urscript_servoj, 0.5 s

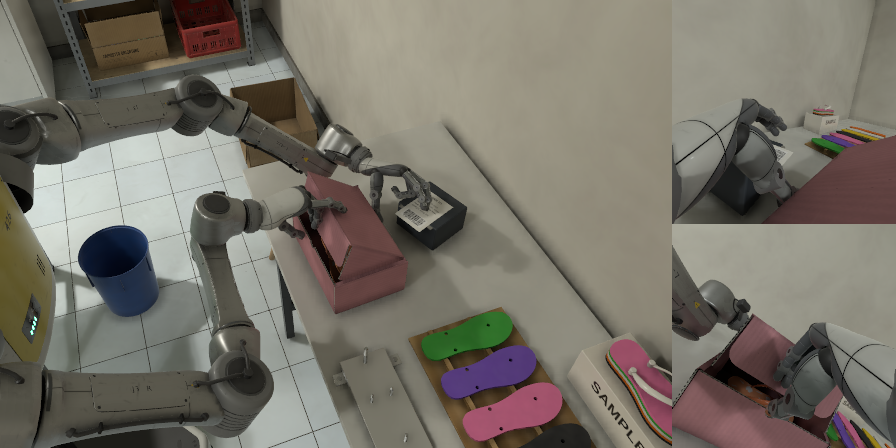R joints 60 5 -80 94 -14 -87 89, 609 211 152, 55 11 -83, 81 17 56, 22, tips 12 8 133, 22 48 132, 6 44 131, -12 114 131. L joints 61 48 -95 51 38 43 92, 812 244 101, 11 -82 -56, -88 18 -44, 92, tips 10 6 131, 26 -102 135, 7 -102 135, -11 -43 71. Torso joints 721. Base. Camera 489 -622 1063, 13 66 -74, 98 -20 0
servoj([1.0489, 0.0836, -1.3907, 1.6379, -0.2369, -1.5196, 1.5501]) # right
rq_move(201) # right
set_thumb([0.012, 0.008, 0.133]) # right
set_index([0.022, 0.048, 0.132]) # right
set_middle([0.006, 0.044, 0.131]) # right
set_ring([-0.012, 0.114, 0.131]) # right
servoj([1.0563, 0.8333, -1.6505, 0.8906, 0.6681, 0.7521, 1.6080]) # left
rq_move(29) # left
set_thumb([0.010, 0.006, 0.131]) # left
set_index([0.026, -0.102, 0.135]) # left
set_middle([0.007, -0.102, 0.135]) # left
set_ring([-0.011, -0.043, 0.071]) # left
set_torso([0.721])
set_base([0.000, 0.000, 0.0000])

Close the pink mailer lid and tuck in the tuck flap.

servoj([1.0084, 0.0849, -1.4583, 1.6055, -0.3227, -1.4945, 1.6224]) # right
rq_move(196) # right
set_index([0.022, 0.049, 0.133]) # right
set_middle([0.007, 0.048, 0.134]) # right
set_ring([-0.011, 0.121, 0.130]) # right
servoj([1.0554, 0.8377, -1.6469, 0.8998, 0.6687, 0.7454, 1.6065]) # left
rq_move(19) # left
set_thumb([0.009, 0.009, 0.131]) # left
set_index([0.026, -0.103, 0.135]) # left
set_torso([0.720])
